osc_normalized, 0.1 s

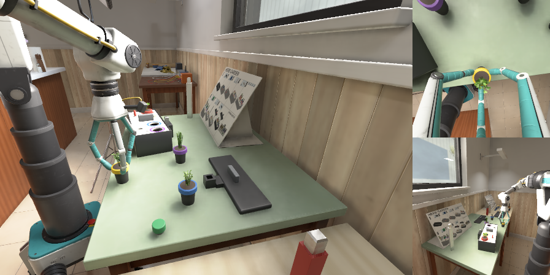R 200 -395 52, 0 0 -100, -87 -49 0, 41, tips 0 -26 199, 24 14 199, -23 13 199. Base. Camera 109 -931 362, 54 74 -41, 81 -59 1

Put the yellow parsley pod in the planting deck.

[0.005, 0.007, 0.056, 0.000, 0.000, 0.000, 0.70, 0.000, 0.000, 0.000, 0.000, 0.000, 0.000, 0.000, 0.000, 0.000, 0.000, 0.000, 0.000]
